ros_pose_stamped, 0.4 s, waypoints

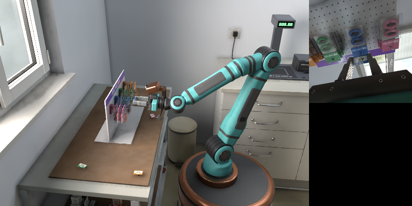R 519 171 1012, 100 9 4, -9 100 0, 39. Camera 76 1535 1768, 21 -85 -48, -97 -24 -1
pose: {position: {x: 0.5193, y: 0.1706, z: 1.0118}, orientation: {x: -0.030, y: 0.690, z: 0.032, w: 0.722}}
gripper: {position: 0.0388}

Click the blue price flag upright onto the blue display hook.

pose: {position: {x: 0.5363, y: 0.1729, z: 1.0127}, orientation: {x: -0.030, y: 0.690, z: 0.032, w: 0.722}}
gripper: {position: 0.0004}
